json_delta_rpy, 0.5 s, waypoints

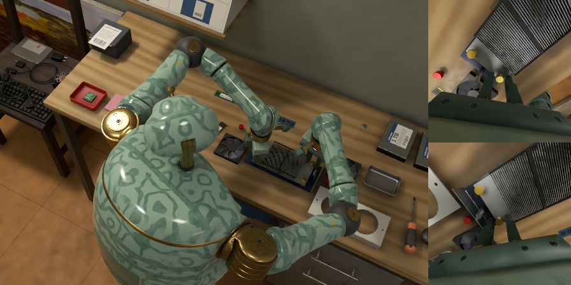R 580 -98 39, 0 0 -100, -4 100 0, 25. L 459 47 39, -1 0 -100, -64 -77 0, 25. Base. Camera -265 -467 1419, 40 39 -83, 73 -69 2

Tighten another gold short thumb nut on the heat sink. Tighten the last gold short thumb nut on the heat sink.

{"right": {"position": {"x": -0.5, "y": -0.8, "z": 0.1}, "rotation": {"roll": -0.2, "pitch": -0.2, "yaw": 36.8}}, "left": {"position": {"x": 0.4, "y": 0.5, "z": 0.0}, "rotation": {"roll": 0.1, "pitch": -0.3, "yaw": 36.7}}, "base": {"forward": 0.1, "left": 0.0, "turn_left": 0.0}}
